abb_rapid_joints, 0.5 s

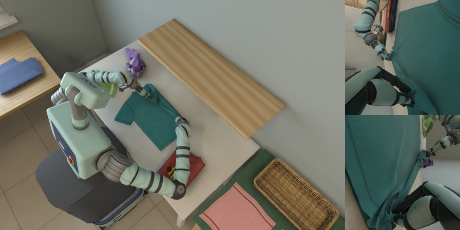R joints 45 57 -30 110 82 -56 -44, 581 -169 26, 66 0 -76, -1 100 0, 0, tips 12 30 105, 18 40 105, 3 40 105. L joints 46 50 -28 122 78 -72 -19, 527 115 51, 56 -1 -83, -5 100 -5, 0, tips 14 -37 105, 19 -49 105, 3 -41 106. Torso joints 143. Base. Camera 66 -651 1276, 34 39 -86, 76 -65 0
T_ROB_R: MoveAbsJ [45.2,56.5,-30.0,110.0,81.7,-56.1,-43.6], vmax, fine, tool0;
T_ROB_R: g_MoveTo 0.0;
T_ROB_R: Set_thumb [11.5,29.8,104.9];
T_ROB_R: Set_index [18.0,39.6,104.7];
T_ROB_R: Set_middle [3.3,39.6,104.9];
T_ROB_L: MoveAbsJ [45.5,50.2,-27.5,122.0,77.8,-72.3,-18.7], vmax, fine, tool0;
T_ROB_L: g_MoveTo 0.0;
T_ROB_L: Set_thumb [13.7,-37.4,105.2];
T_ROB_L: Set_index [19.0,-48.8,105.5];
T_ROB_L: Set_middle [2.8,-40.6,105.8];
Set_torso [143.3];
Set_base [0.0,0.0,0.0];

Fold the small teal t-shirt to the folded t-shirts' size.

T_ROB_R: MoveAbsJ [50.6,57.7,-31.2,107.5,89.1,-60.8,-41.2], vmax, fine, tool0;
T_ROB_R: g_MoveTo 0.5;
T_ROB_R: Set_thumb [18.0,68.4,82.4];
T_ROB_R: Set_index [13.9,15.9,89.7];
T_ROB_R: Set_middle [4.6,28.2,97.8];
T_ROB_L: MoveAbsJ [53.9,50.9,-27.2,116.4,86.8,-77.0,-16.8], vmax, fine, tool0;
T_ROB_L: Set_thumb [18.5,-76.4,81.7];
T_ROB_L: Set_index [16.2,-24.5,92.5];
T_ROB_L: Set_middle [4.9,-27.3,97.7];
Set_base [0.1,0.0,0.0];
